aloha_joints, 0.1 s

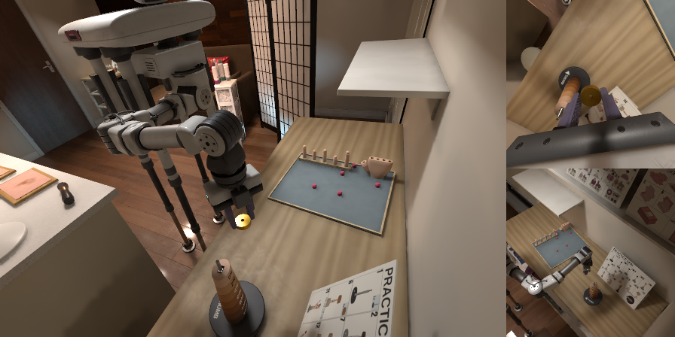R joints 75 95 -80 87 -85 100 -145, 720 -289 273, 1 1 -100, 37 93 1, 36. Torso joints 664. Base. Camera 1012 -512 680, -57 56 -60, 76 63 -14
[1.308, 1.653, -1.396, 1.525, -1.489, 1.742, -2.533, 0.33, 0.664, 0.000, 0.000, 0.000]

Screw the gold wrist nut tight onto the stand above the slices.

[1.289, 1.669, -1.407, 1.342, -1.511, 1.744, -2.696, 0.00, 0.664, 0.000, 0.000, 0.000]
